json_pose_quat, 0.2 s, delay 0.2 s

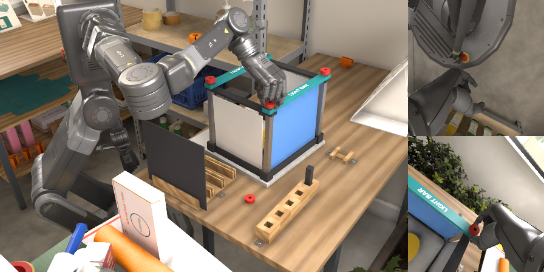R 385 -485 1069, 2 -2 -100, 53 -85 3, 12, tips 14 28 124, 16 65 125, 7 45 62, -10 42 56, -22 42 51. L 55 309 389, 14 72 -68, -8 69 72, 27, tips 15 -17 124, 15 -76 126, 7 -44 74, -10 -40 66, -21 -39 59. Base. Camera -68 -1364 1629, 24 79 -56, 95 -32 -5
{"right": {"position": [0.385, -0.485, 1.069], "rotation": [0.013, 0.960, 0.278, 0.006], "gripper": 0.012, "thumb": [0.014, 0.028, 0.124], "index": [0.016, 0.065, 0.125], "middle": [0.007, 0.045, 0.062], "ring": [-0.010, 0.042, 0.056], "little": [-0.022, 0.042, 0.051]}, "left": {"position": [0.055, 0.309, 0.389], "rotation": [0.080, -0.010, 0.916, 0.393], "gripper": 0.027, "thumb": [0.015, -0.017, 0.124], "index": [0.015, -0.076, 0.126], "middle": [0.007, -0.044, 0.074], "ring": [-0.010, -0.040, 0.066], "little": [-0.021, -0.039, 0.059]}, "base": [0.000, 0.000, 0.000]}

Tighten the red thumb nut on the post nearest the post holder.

{"right": {"position": [0.385, -0.484, 1.069], "rotation": [0.011, 0.983, 0.185, 0.002], "gripper": 0.000, "thumb": [0.019, 0.061, 0.109], "index": [0.021, 0.034, 0.111], "ring": [-0.010, 0.043, 0.055], "little": [-0.021, 0.041, 0.052]}, "left": {"index": [0.015, -0.075, 0.126], "ring": [-0.010, -0.040, 0.065]}}
